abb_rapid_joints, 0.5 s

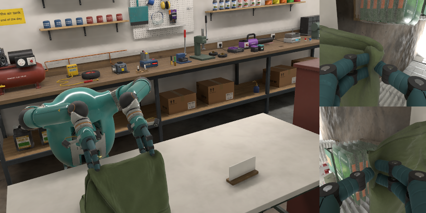R joints 128 37 -76 48 65 -63 -135, 817 -88 299, 79 0 -62, -62 0 -79, 0, tips 0 -6 142, 12 11 145, -12 10 145. L joints 136 40 -101 51 -96 53 49, 817 104 294, 79 0 -62, 62 1 79, 3, tips 0 10 144, 12 -11 144, -12 -11 145. Torso joints 396. Base. Camera 1666 -223 781, -86 38 -33, 43 90 -8
T_ROB_R: MoveAbsJ [127.8,36.8,-76.3,47.8,65.4,-63.1,-135.1], vmax, fine, tool0;
T_ROB_R: g_MoveTo 0.0;
T_ROB_R: Set_thumb [0.0,-6.1,142.1];
T_ROB_R: Set_index [11.5,10.7,144.9];
T_ROB_R: Set_middle [-11.5,10.1,144.9];
T_ROB_L: MoveAbsJ [136.4,39.9,-100.7,50.8,-96.3,52.8,49.2], vmax, fine, tool0;
T_ROB_L: g_MoveTo 3.1;
T_ROB_L: Set_thumb [0.0,9.5,143.6];
T_ROB_L: Set_index [11.5,-10.6,144.4];
T_ROB_L: Set_middle [-11.5,-10.6,145.0];
Set_torso [395.5];
Set_base [0.0,0.0,0.0];

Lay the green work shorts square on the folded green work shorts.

T_ROB_R: MoveAbsJ [124.7,39.1,-77.2,54.5,62.2,-61.8,-129.5], vmax, fine, tool0;
T_ROB_R: Set_thumb [0.0,15.9,128.1];
T_ROB_R: Set_index [11.5,-8.6,136.0];
T_ROB_R: Set_middle [-11.5,-9.7,135.0];
T_ROB_L: MoveAbsJ [134.9,41.6,-102.7,57.1,-100.7,50.3,55.9], vmax, fine, tool0;
T_ROB_L: g_MoveTo 0.0;
T_ROB_L: Set_thumb [0.0,-15.8,128.3];
T_ROB_L: Set_index [11.5,8.2,135.7];
T_ROB_L: Set_middle [-11.5,9.1,135.3];
Set_base [-0.1,0.2,0.0];
